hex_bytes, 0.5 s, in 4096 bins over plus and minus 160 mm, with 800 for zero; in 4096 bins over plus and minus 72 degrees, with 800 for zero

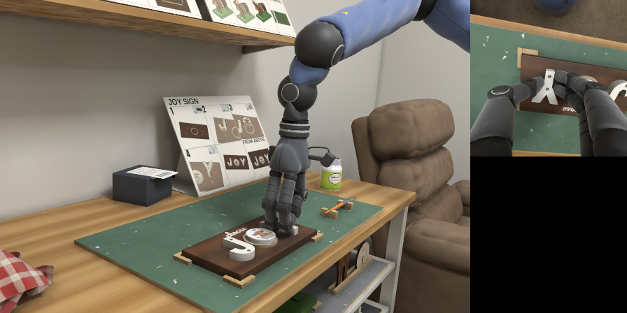R 121 296 799, -1 100 -2, -54 -2 -84, 17, tips 0 -19 175, 15 20 178, -15 21 178. Base. Camera 345, 1 20 98, 100 -5 0

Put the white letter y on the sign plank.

800800800800800800C5080077F81780082D801800829801800800800
